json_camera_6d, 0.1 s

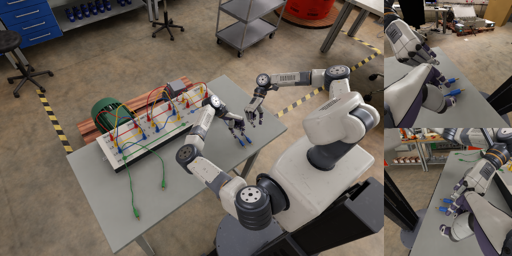R 339 -22 1230, 28 92 28, -89 36 -28, 13, tips 15 27 124, 15 66 125, 6 44 74, -10 40 66, -21 39 59. L 238 35 1205, 24 93 27, -92 31 -26, 13, tips 15 -27 124, 15 -67 125, 6 -44 74, -10 -40 66, -21 -39 59. Base. Camera 1043, 2 -59 -81
{"right": {"position": [0.339, -0.022, 1.230], "rotation": [0.362, 0.171, -0.916, -0.890, 0.356, -0.285], "gripper": 0.013, "thumb": [0.015, 0.027, 0.124], "index": [0.015, 0.066, 0.125], "middle": [0.006, 0.044, 0.074], "ring": [-0.010, 0.040, 0.066], "little": [-0.021, 0.039, 0.059]}, "left": {"position": [0.238, 0.035, 1.205], "rotation": [0.325, 0.188, -0.927, -0.915, 0.309, -0.258], "gripper": 0.013, "thumb": [0.015, -0.027, 0.124], "index": [0.015, -0.067, 0.125], "middle": [0.006, -0.044, 0.074], "ring": [-0.010, -0.040, 0.066], "little": [-0.021, -0.039, 0.059]}, "base": [0.000, 0.000, 0.000]}

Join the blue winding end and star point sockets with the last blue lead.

{"right": {"position": [0.340, -0.023, 1.231], "rotation": [0.362, 0.173, -0.916, -0.890, 0.356, -0.285], "gripper": 0.013, "thumb": [0.015, 0.027, 0.124], "index": [0.015, 0.066, 0.125], "middle": [0.006, 0.044, 0.074], "ring": [-0.010, 0.040, 0.066], "little": [-0.022, 0.039, 0.059]}, "left": {"position": [0.244, 0.040, 1.209], "rotation": [0.326, 0.190, -0.926, -0.912, 0.320, -0.256], "gripper": 0.013, "thumb": [0.015, -0.027, 0.124], "index": [0.015, -0.067, 0.126], "middle": [0.006, -0.044, 0.074], "ring": [-0.010, -0.040, 0.066], "little": [-0.021, -0.039, 0.059]}, "base": [0.000, 0.000, 0.000]}
